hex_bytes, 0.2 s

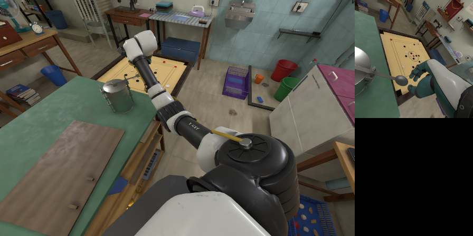R -175 411 646, -2 100 4, -40 -5 91, 16, tips 15 31 124, 24 63 125, 6 62 126, -10 40 66, -21 39 60. Base. Camera 586, 2 79 61, 100 -3 0

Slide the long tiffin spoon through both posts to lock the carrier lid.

7FE7F68657FF7FF814D5A800800800800800800800800800800800800800800800800800800
